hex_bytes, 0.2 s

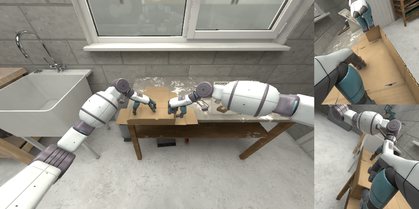R 96 528 464, -18 98 2, -97 -18 17, 1, tips 25 29 134, 30 52 80, 8 50 80. L -91 569 539, 3 100 0, -98 2 -21, 119, tips 22 10 152, 30 -130 153, 6 -130 154. Base. Head 0 43. Camera 1360, 0 68 73, 100 0 0

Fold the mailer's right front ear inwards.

8338F4830800800800FFF800800800800800800800800800800800800800800800015800800800800800800800800800800800800800800
